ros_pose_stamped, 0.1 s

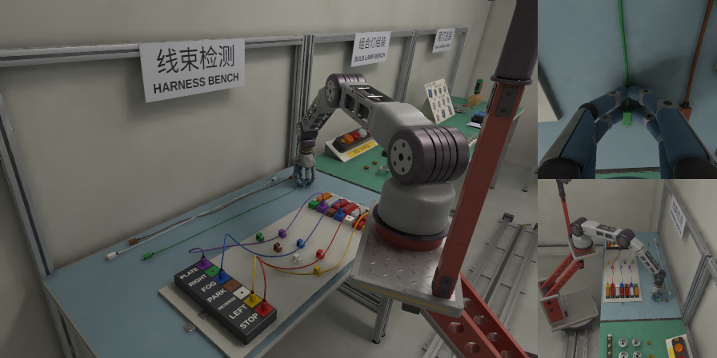R 603 -588 817, -1 -2 -100, 91 -40 0, 0, tips 19 -5 148, 18 7 148, -18 13 146, -18 -14 146. Base. Camera 236 792 1527, 32 -84 -44, -93 -38 3
pose: {position: {x: 0.6034, y: -0.5882, z: 0.8169}, orientation: {x: 0.838, y: 0.546, z: -0.011, w: 0.005}}
gripper: {position: 0.0000}
thumb: {thumb_x: 0.0188, thumb_y: -0.0054, thumb_z: 0.1485}
index: {index_x: 0.0184, index_y: 0.0075, index_z: 0.1483}
middle: {middle_x: -0.0184, middle_y: 0.0130, middle_z: 0.1464}
ring: {ring_x: -0.0184, ring_y: -0.0138, ring_z: 0.1462}
base: {forward: 0.0000, left: 0.0000, turn_left: 0.000}

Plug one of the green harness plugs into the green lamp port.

pose: {position: {x: 0.6024, y: -0.5872, z: 0.8104}, orientation: {x: 0.838, y: 0.545, z: -0.015, w: 0.005}}
thumb: {thumb_x: 0.0188, thumb_y: 0.0366, thumb_z: 0.1135}
index: {index_x: 0.0184, index_y: -0.0455, index_z: 0.0963}
middle: {middle_x: -0.0184, middle_y: -0.0380, middle_z: 0.1024}
ring: {ring_x: -0.0184, ring_y: 0.0372, ring_z: 0.1032}
